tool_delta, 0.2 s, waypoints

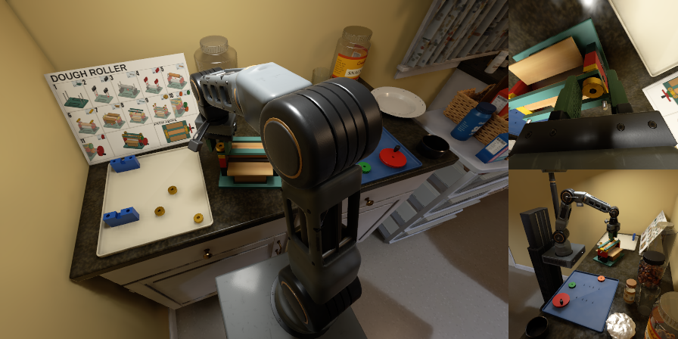R -99 455 454, 0 100 0, -98 0 21, 37. Base. Camera 602, 0 78 63, 100 0 0

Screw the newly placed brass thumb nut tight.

R500500500499500457463 B500500500
